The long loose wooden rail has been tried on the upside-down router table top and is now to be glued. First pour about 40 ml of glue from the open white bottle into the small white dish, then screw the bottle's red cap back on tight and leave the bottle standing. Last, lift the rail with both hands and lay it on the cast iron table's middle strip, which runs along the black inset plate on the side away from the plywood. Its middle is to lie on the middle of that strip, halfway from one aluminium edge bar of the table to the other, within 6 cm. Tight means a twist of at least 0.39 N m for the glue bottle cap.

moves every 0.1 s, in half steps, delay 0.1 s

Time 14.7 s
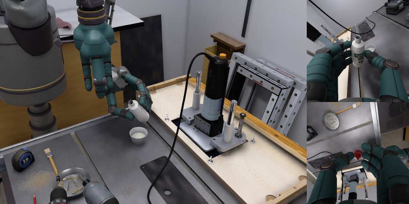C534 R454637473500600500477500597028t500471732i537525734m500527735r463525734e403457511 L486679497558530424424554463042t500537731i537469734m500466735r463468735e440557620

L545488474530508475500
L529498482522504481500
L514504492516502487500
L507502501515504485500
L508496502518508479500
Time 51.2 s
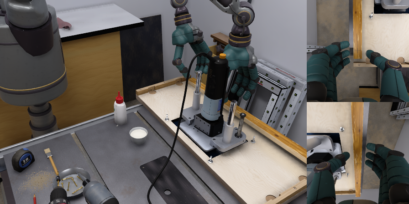C534 R586677524504600499585497552060t500454732i537543735m500543735r463543734e487531541 L551680580524590464415502448060t500545732i537457735m500457735r463457735e438539635

R499532498499498498500 L498530496
R498530501 L496528500
R496524502 L496524502
R495522503t500503500i500496500m500497500r500498500 L496524502t500497500i500503500m500503500r500503500
R496516500t500509500i500491500m500492500r500492500 L497516499t500491500i500508500m500509500r500509500
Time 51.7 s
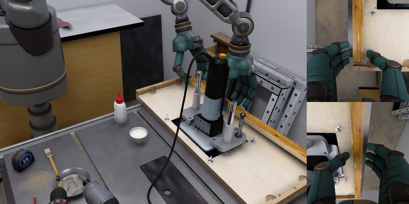C534 R587686523504600499585497553060t500454732i537543735m500543735r463543734e489539540 L552689579524590465415502447060t500545732i537457735m500457735r463457735e440546634

R497508499t500513500i500487500m500488500r500488500 L497506499t500488500i500512500m500512500r500512500
Rt500513500i500487500m500488500r500488500 Lt500488500i500512500m500512500r500512500
R498498501500500500500t500506500i500494500m500495500r500490500 Lt500497499i500501499m500502499r500502499
Rt500500499i500499499m500495500r500495500 L496506502t500492497i500502499m500503498r500504498
Rt500506498i500496498m500498499r500499499 Lt500488495i500503498m500504497r500505497
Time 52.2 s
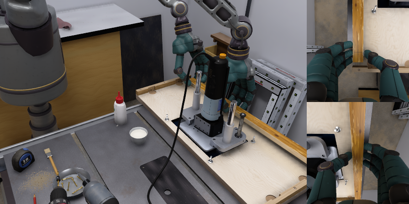C534 R587690523504600499585497553038t500465733i537531736m500531735r463531735e489541540 L552690579524590464415501447039t500536732i537470734m500468735r463467735e440548634

Rt500514495i500492497m500495498r500497498 Lt500484495i500506498m500507498r500508498
Rt500521493i500489497m500492497r500493497 Lt500484495i500506498m500508498r500509498
Rt500523492i500487496m500490497r500491497 Lt500484495i500506498m500511497r500510497
Rm500489497 Li500505499m500512497r500511497
Rr500490497 Lm500513497r500512497
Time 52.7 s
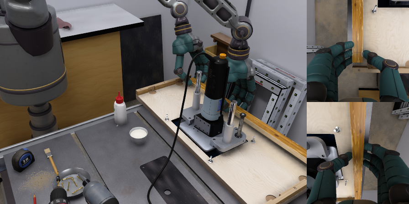C534 R587690523504600499585497553035t500467731i537530735m500530734r463530734e490541540 L552691579525590464415502447036t500531730i537474732m500467734r463468734e440548634

hold
Rt500521493 Lt500484495
hold
hold
R496492500 L496500500
